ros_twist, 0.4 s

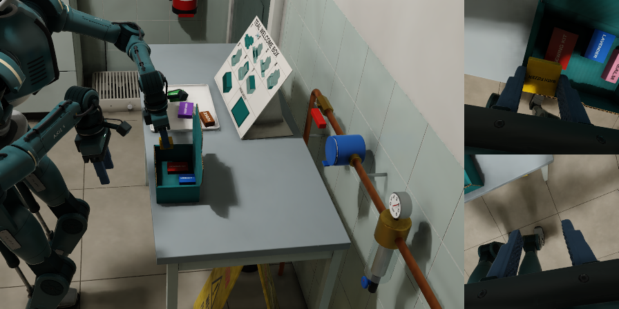R 332 -270 1025, 21 -1 -98, 0 -100 1, 50. L 450 72 883, 19 4 -98, 20 -98 0, 39. Base. Camera 561 -1388 1948, 5 80 -60, 100 -1 7

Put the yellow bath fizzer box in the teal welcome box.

right_twist: {linear: {x: 0.000, y: 0.000, z: 0.000}, angular: {x: 0.00, y: 0.00, z: 0.00}}
right_gripper: {position: 0.050}
left_twist: {linear: {x: 0.037, y: -0.183, z: -0.006}, angular: {x: 0.00, y: 0.00, z: -0.17}}
left_gripper: {position: 0.034}
cmd_vel: {linear: {x: 0.000, y: 0.000}, angular: {z: 0.000}}
